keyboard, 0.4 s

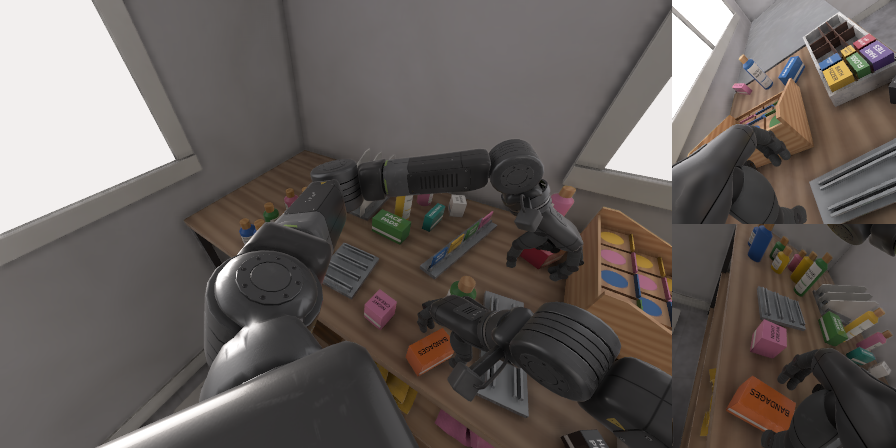R 164 478 198, 0 100 -1, -39 1 92, 56, tips 15 11 125, 24 82 126, 6 83 126, -10 40 67, -21 39 59. L 364 410 309, 0 100 0, -93 0 37, 56, tips 15 -11 124, 24 -82 126, 7 -82 125, -10 -40 66, -21 -39 60. Base. Head 67 40. Camera 563, -4 66 75, 100 6 0

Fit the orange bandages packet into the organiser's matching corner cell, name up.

R> a4 f1 w4 q1 L> x1
